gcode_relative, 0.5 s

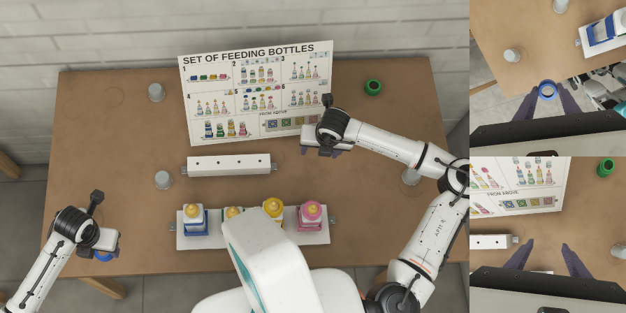R 496 -255 110, 14 -5 -99, -35 -94 -1, 75. L 351 358 148, 0 0 -100, -37 -93 0, 50. Base. Camera 0 83 1446, 37 -7 -93, -23 -97 -1

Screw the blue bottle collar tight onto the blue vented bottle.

T1 G91 G1 X66.6 Y-114.7 Z-15.1 A-3.5 B-9.6 C1.9 S74.8
T2 G91 G1 X20.2 Y-90.3 Z39.7 A0.2 B-0.1 C40.4 S40.3
